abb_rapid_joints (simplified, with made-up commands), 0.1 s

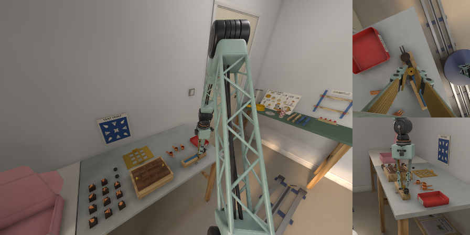R joints 37 40 118 1 22 -98, 564 -407 84, 0 0 -100, -87 50 0, 24. Torso joints 145. Camera 56 161 801, 74 -48 -48, -54 -84 0
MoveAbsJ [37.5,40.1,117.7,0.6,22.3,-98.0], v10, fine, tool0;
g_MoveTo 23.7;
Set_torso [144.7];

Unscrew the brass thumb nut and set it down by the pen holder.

MoveAbsJ [37.4,40.1,117.7,0.3,22.4,-118.8], v20, fine, tool0;
g_MoveTo 21.1;
